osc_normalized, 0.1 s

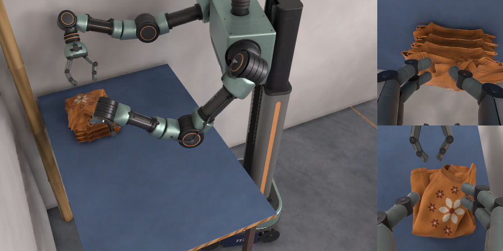R 651 -38 211, -18 61 -77, 96 29 0, 59, tips 0 -39 145, 12 38 147, -12 38 147. L 589 97 110, 14 -65 -75, 96 28 -7, 24, tips 0 21 146, 12 -20 147, -12 -20 147. Base. Camera 437 1337 1201, -11 -72 -68, -99 15 0

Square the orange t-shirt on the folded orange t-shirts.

[0.000, 0.000, 0.000, 0.000, 0.000, 0.000, 0.05, 0.000, 0.000, 0.000, 0.000, 0.000, 0.000, 0.000, 0.000, 0.000, 0.024, 0.014, -0.002, -0.008, -0.004, -0.001, 0.63, 0.000, 0.000, 0.000, 0.000, 0.000, 0.000, 0.000, 0.000, 0.000, 0.000, 0.000, 0.000]
